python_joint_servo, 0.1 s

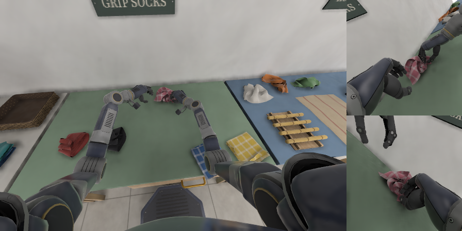R joints -1 33 -1 54 63 -30 -67, 710 -78 818, 53 30 -80, 70 39 60, 4, tips 15 39 123, 21 58 124, 4 59 125, -12 55 122, -27 56 109. L joints 21 41 -34 70 58 -49 -39, 667 82 895, 35 -30 -89, -67 59 -45, 40, tips 15 -20 125, 21 -74 125, 4 -74 125, -12 -75 121, -28 -76 109. Torso joints 553. Base. Camera 109 -9 1407, 61 -7 -79, -12 -99 0
right.servo_j([-0.017, 0.576, -0.025, 0.944, 1.108, -0.516, -1.174])
right.gripper.move(0.004)
right.move_thumb(0.015, 0.039, 0.123)
right.move_index(0.021, 0.058, 0.124)
right.move_middle(0.004, 0.059, 0.125)
right.move_ring(-0.012, 0.055, 0.122)
right.move_little(-0.027, 0.056, 0.109)
left.servo_j([0.371, 0.718, -0.599, 1.219, 1.007, -0.859, -0.674])
left.gripper.move(0.040)
left.move_thumb(0.015, -0.020, 0.125)
left.move_index(0.021, -0.074, 0.125)
left.move_middle(0.004, -0.074, 0.125)
left.move_ring(-0.012, -0.075, 0.121)
left.move_little(-0.028, -0.076, 0.109)
torso.move(0.553)
base.move(0.000, 0.000, 0.000)

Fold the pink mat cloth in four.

right.servo_j([-0.018, 0.591, -0.046, 0.977, 0.887, -0.571, -0.949])
right.gripper.move(0.008)
right.move_thumb(0.015, 0.036, 0.124)
right.move_index(0.021, 0.059, 0.125)
right.move_little(-0.027, 0.057, 0.109)
left.servo_j([0.371, 0.718, -0.599, 1.218, 1.007, -0.859, -0.674])
